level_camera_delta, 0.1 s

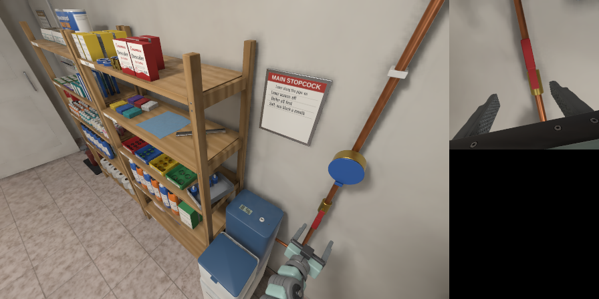R 347 693 358, 68 15 72, -72 1 69, 88. Base. Head 55 38. Camera 905, 0 62 79, 100 0 0

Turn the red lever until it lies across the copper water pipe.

R498544519499494502500 B500500500 E499500
